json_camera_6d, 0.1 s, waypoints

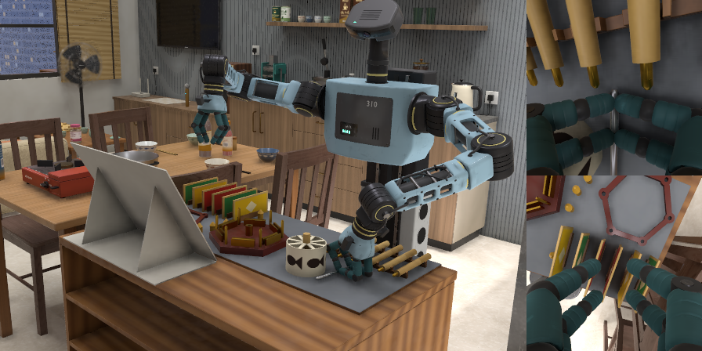R -162 -111 1789, -8 99 10, -92 -11 38, 24, tips 19 -20 131, 19 20 131, -19 20 131, -19 -20 131. L 193 233 1421, -27 78 56, 54 60 -59, 0, tips 19 8 108, 19 -7 109, -19 -7 109, -19 8 108. Base. Camera 590, 2 -97 -25
{"right": {"position": [-0.162, -0.111, 1.789], "rotation": [-0.390, 0.057, -0.919, -0.917, -0.114, 0.382], "gripper": 0.024, "thumb": [0.019, -0.020, 0.131], "index": [0.019, 0.020, 0.131], "middle": [-0.019, 0.020, 0.131], "ring": [-0.019, -0.020, 0.131]}, "left": {"position": [0.193, 0.233, 1.421], "rotation": [0.798, -0.149, 0.583, 0.541, 0.604, -0.585], "gripper": 0.000, "thumb": [0.019, 0.008, 0.108], "index": [0.019, -0.007, 0.109], "middle": [-0.019, -0.007, 0.109], "ring": [-0.019, 0.008, 0.108]}, "base": [0.000, 0.000, 0.000]}

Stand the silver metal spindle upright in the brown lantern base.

{"right": {"position": [-0.162, -0.111, 1.789], "rotation": [-0.390, 0.057, -0.919, -0.917, -0.115, 0.382], "gripper": 0.024, "thumb": [0.019, -0.020, 0.132], "index": [0.019, 0.021, 0.131], "middle": [-0.019, 0.021, 0.131], "ring": [-0.019, -0.021, 0.131]}, "left": {"position": [0.194, 0.216, 1.417], "rotation": [0.798, -0.149, 0.584, 0.541, 0.605, -0.585], "gripper": 0.000, "thumb": [0.019, 0.003, 0.104], "index": [0.019, 0.001, 0.103], "middle": [-0.019, 0.002, 0.102], "ring": [-0.019, 0.000, 0.102]}, "base": [0.000, 0.000, 0.000]}
